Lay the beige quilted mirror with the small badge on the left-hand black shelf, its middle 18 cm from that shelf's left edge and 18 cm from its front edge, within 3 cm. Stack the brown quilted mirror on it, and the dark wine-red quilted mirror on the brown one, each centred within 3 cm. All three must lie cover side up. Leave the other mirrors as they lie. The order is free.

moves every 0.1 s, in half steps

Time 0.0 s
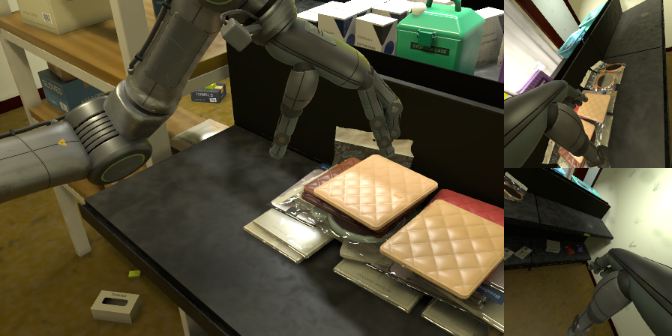C533 R478573150500600500600500496114t518487647i525624648m505625649r485625645l467623622e408576106 L518582385500600500400500504114t518513647i525376648m505376649r485375645l467377622e438588410

R497498500 L497498500
Lt500502500i500497499m500499500
Lt500510496i500488495m500493497r500497499l500499499
Lt499519490i500478486m500484490r500488493l499493496
Lt500525483i500475480m500473481r500478485l498484488
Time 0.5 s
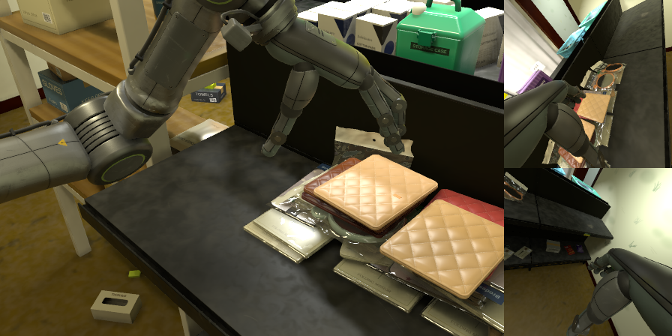C533 R478573150500600500600500496114t518487647i525624648m505625649r485625645l467623622e408576106 L518582385500600500400500504114t517527641i525360640m505364643r485367641l467375621e438588410

Lt501521484m500477481r500477482l498479483
Lt500513488i500492491m500487487r500485487l498481482
Lt497505494i500496495m500495494
Lt499502497r500495495
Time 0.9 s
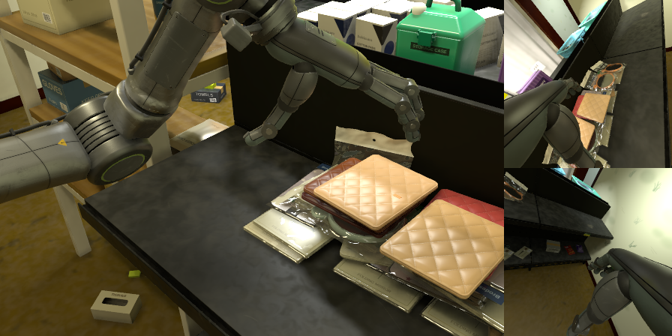C533 R478573150500600500600500496114t518487647i525624648m505625649r485625645l467623622e408576106 L518582385500600500400500504114t516543626i525347626m505346626r485348625l465355604e438588410

Li500500501m500500501r500499499l500498498
L500504506500504500500t502496502i500505505m500504504r500505505l502505506
L505510513503508500500t501493506i500509508m500508507r500510509l502509509
L512524528504516501500t501490510i500511509m500510509r500511510l502510510
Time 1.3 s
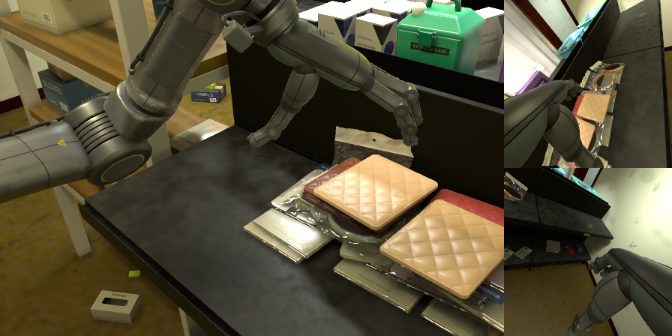C533 R478573150500600500600500496114t518487647i525624648m505625649r485625645l467623622e408576106 L519583386500600501400500507114t518539629i525353632m505351632r485354630l466361610e438588410

L521538542507526501500t500488509i500511509m500511509r500511509l501503503
L529552557508534500500t500488508i500507506m500511509r500505504l500503503
L533564567511540500500i500504504m500505504r500504503
L536570572511544500500t500497503i499500500m500499500r500502501
